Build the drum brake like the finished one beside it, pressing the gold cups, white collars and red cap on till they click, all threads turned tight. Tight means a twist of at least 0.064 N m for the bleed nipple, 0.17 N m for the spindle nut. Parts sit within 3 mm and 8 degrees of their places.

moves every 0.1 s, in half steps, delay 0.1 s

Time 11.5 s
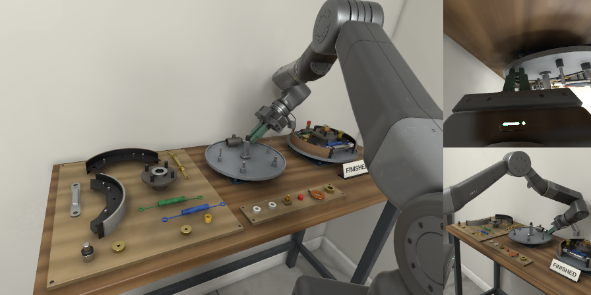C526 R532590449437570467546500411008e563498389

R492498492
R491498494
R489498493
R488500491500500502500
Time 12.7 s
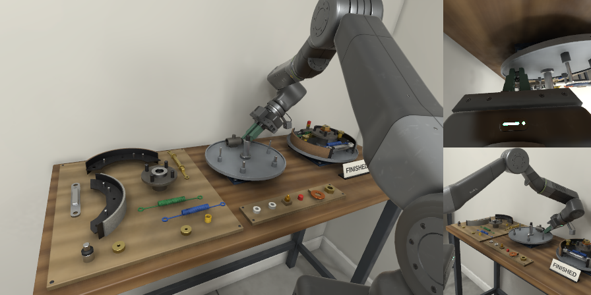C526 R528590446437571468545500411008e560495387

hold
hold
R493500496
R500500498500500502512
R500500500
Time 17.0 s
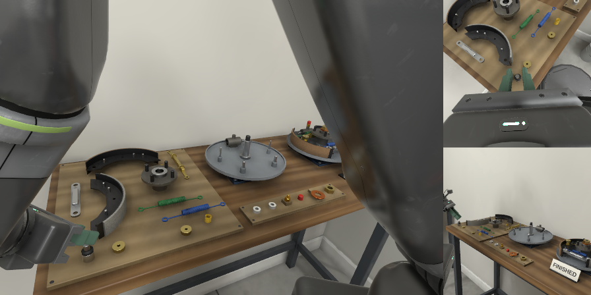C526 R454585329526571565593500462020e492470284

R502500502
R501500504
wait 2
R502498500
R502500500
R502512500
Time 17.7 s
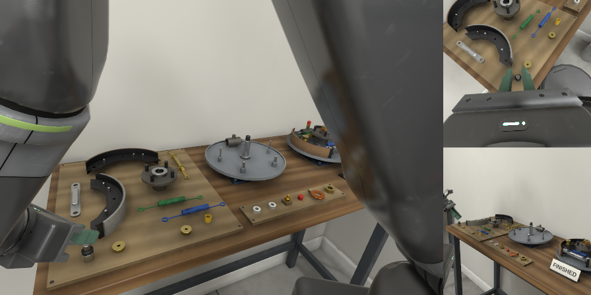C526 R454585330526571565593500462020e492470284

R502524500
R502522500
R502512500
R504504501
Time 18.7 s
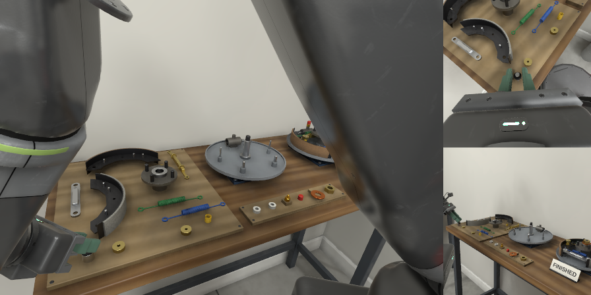C526 R454590330527571565593500462011e489473284

hold
hold
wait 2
R503486503
R506468508498496498500
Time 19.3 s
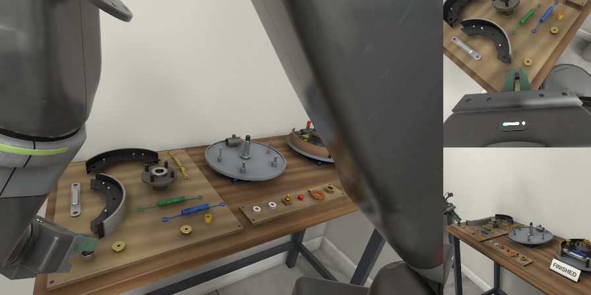C526 R454589330527571565593500462008e490472284

R514446528493488486500
R525432553486478472500
R540448585477466458500
R553474609469454446500
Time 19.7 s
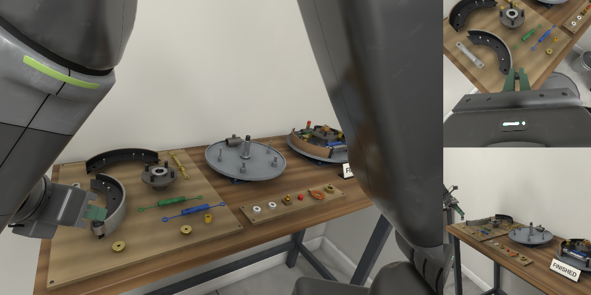C526 R460577341530572562595478480008e498464292

R558490622464448441500
R558496624460446440500
R558500624458446441500
R558500622458446443500
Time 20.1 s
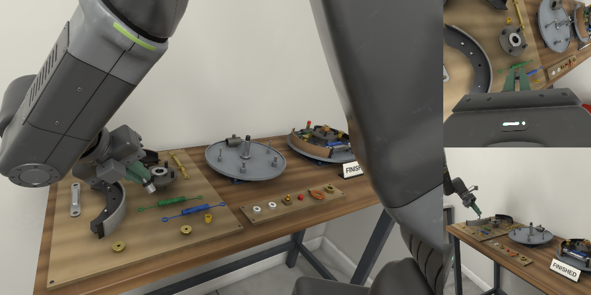C526 R472576368540575553575440528008e502463310

R560500623455444445500
R560500624453444446500
R560498624452444450500
R558498622450444452500
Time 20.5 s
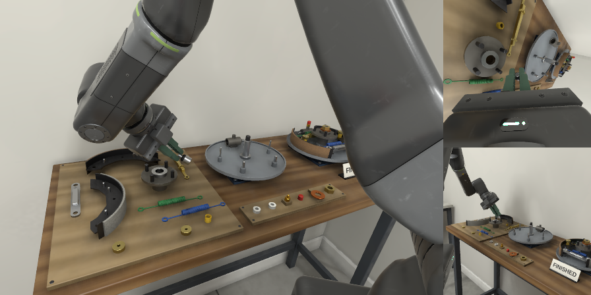C526 R487576398550575544520441578008e505466328

R558500622448444451500
R556504622447444453500
R555514619446448457500
R553526609449452462500
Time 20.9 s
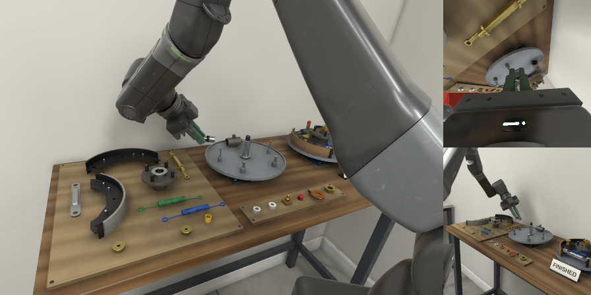C526 R498577422558573536476474593008e508475347

R539546583462462471500
R525558553476474480500
R511546525488486491500
R503526507
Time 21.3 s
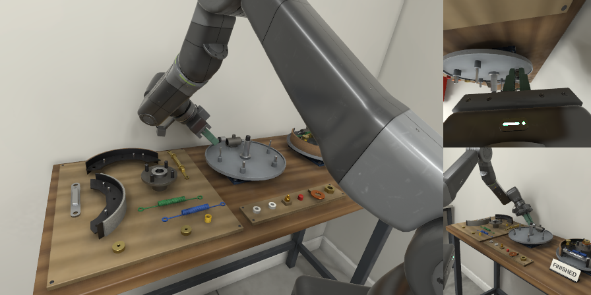C526 R505588435563571532455500589008e507487358

R500510498500500500500
hold
hold
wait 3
R501498494
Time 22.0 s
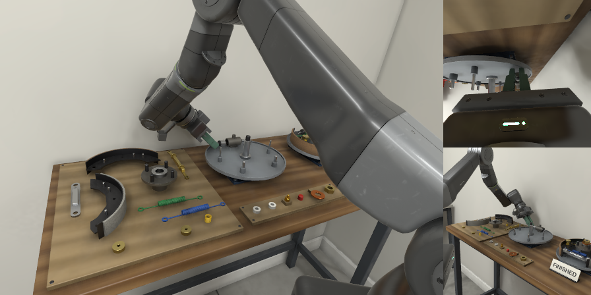C526 R505590435563571532455500589008e507489359

hold
hold
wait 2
R503496497500500498500
R504498499
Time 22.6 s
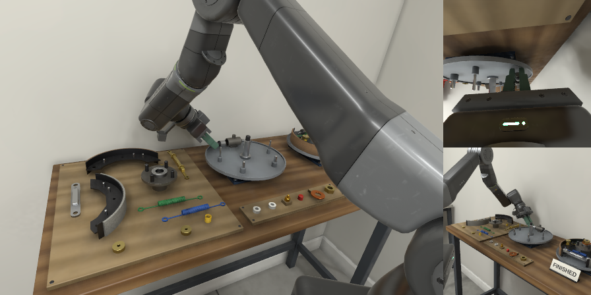C526 R505590435563571532455500589008e506488359

R508498502
R512498503
R512498503
R512498503
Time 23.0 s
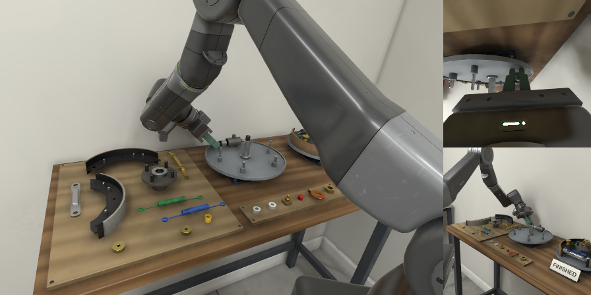C526 R506590435563570532455500589008e507488359

R512498503
R514498503
R515500506
R519500506
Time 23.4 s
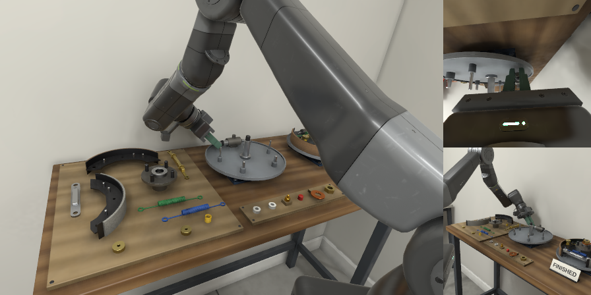C526 R508589436563571532454500589008e508488360

R517500506
R519500506
R521500507
R521500509
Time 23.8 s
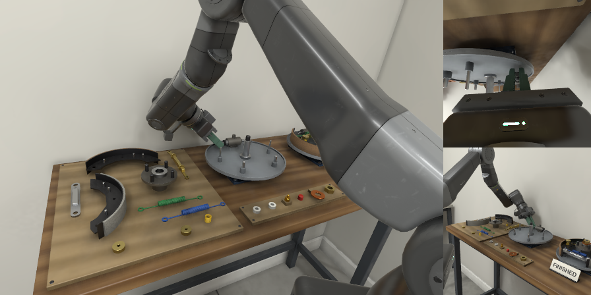C526 R509589437563571532454500589008e509487361

R521500509
R517500506502500498500
hold
hold
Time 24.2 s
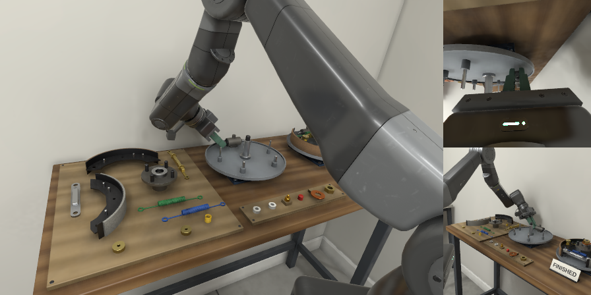C526 R511589438563571533454500589008e510487361

R506500499500500500500
R500498498500500500512
R500498498500500500500
hold
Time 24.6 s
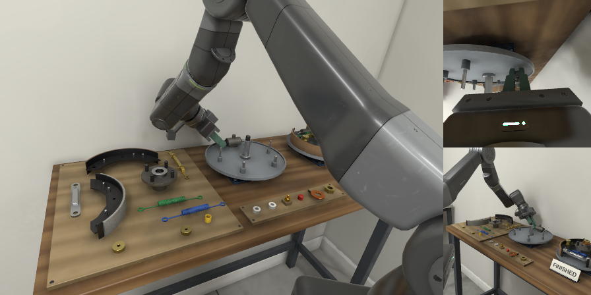C526 R511589438563571532454500589020e510487361

hold
hold
R501498496
hold
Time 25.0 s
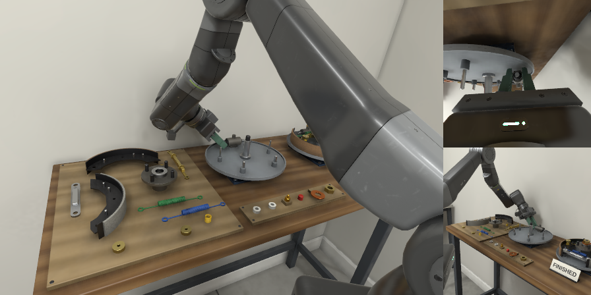C526 R511590438563571533454500589020e510487361

hold
hold
R498484498
R493470494501502504500
R475464484505512513500
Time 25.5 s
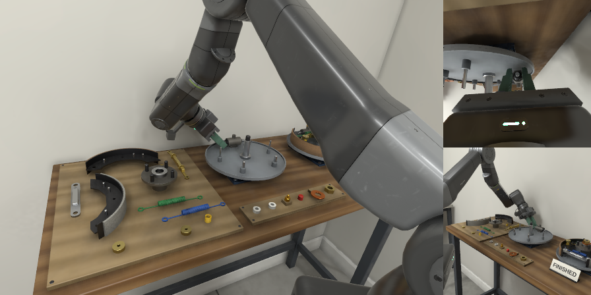C526 R510587438562571533454499589020e510485359

R451466472511524525540
R417478460516538538540
R393490449518550547540
R381496444515558551540
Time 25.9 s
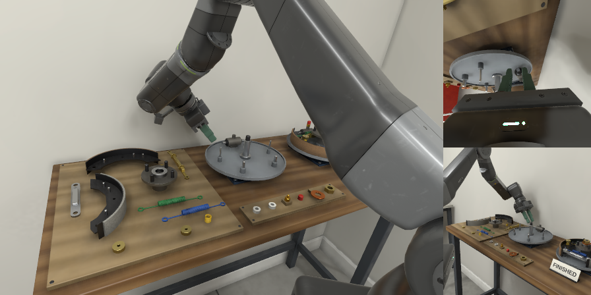C526 R496582431552581527477482596041e507481353

R380498444511564552540
R378498443507566549522
R376498441504568546500
R378498441498570545500
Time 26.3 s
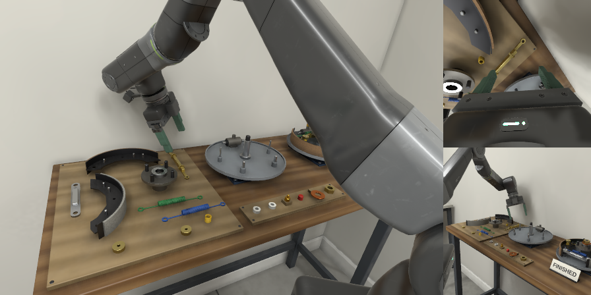C526 R468582419529595515533476591093e502482347

R381500444495570542500
R396508452492562535500
R419516461492548527500
R452520477494530517500
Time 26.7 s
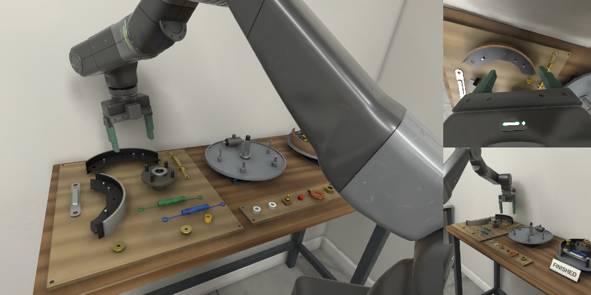C526 R444583408505600503576494564093e497485345

R480518489496514509500
R495512495
hold
hold
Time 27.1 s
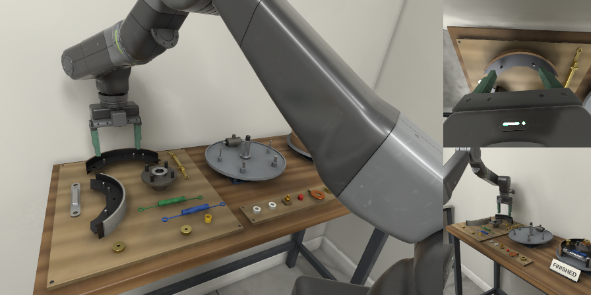C526 R439587406500600500583500556093e496487345

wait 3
R502498500
hold
hold
R502498498
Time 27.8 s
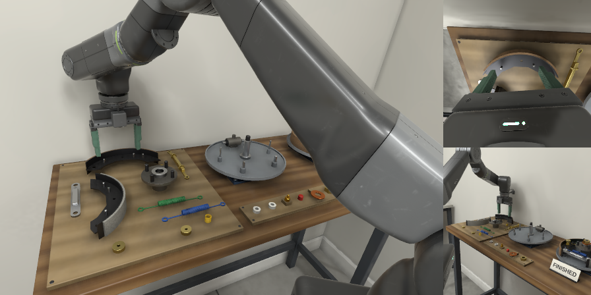C526 R439587406500600500582500557093e496487345

hold
R502502498
R502520498
R502536498
R502530498
R502514498
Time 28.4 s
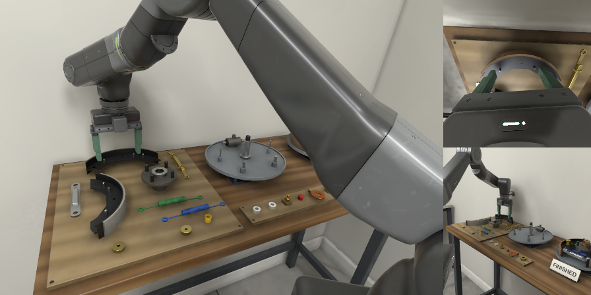C526 R439592406500600500582500557093e495489346

hold
hold
R500498498500500500460
R500498498500500500460
R503498497500500500460
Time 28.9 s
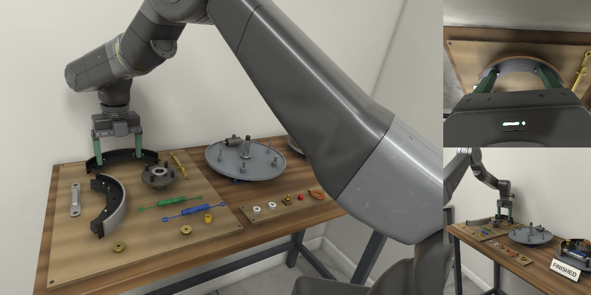C526 R439593406500600500582500557093e494490346

hold
R502498498500500500490
R500498498500500500490
R500498498500500500490
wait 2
